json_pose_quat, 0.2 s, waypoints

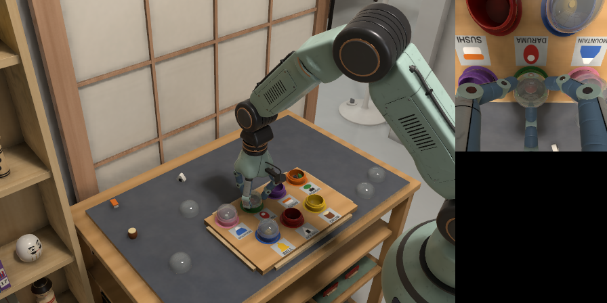R 96 -465 60, 0 -1 -100, 88 -48 0, 43, tips 0 -29 145, 25 15 145, -26 15 145. Base. Camera 727 209 861, -51 -63 -58, -78 63 0
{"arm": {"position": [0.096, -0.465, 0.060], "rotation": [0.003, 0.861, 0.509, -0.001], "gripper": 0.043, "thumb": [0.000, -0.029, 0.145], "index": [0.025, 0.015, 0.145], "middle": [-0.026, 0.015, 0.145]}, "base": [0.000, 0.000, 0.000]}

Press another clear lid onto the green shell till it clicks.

{"arm": {"position": [0.096, -0.466, 0.061], "rotation": [0.002, 0.861, 0.509, -0.001], "gripper": 0.029, "thumb": [0.000, -0.014, 0.141], "index": [0.006, 0.004, 0.138], "middle": [-0.008, 0.005, 0.138]}}
